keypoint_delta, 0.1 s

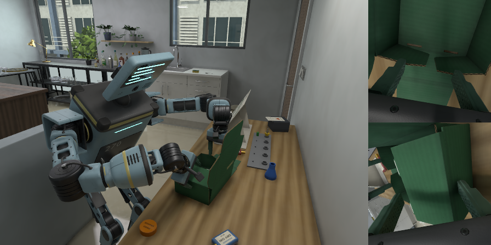R 45 509 770, 38 70 60, -36 71 -60, 85. L 172 524 961, 1 100 -1, -82 2 57, 73. Base. Camera 614, 1 35 94, 100 -2 0

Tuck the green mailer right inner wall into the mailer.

R506503502495510494497498499 L501510500493499503501501498 B500500500
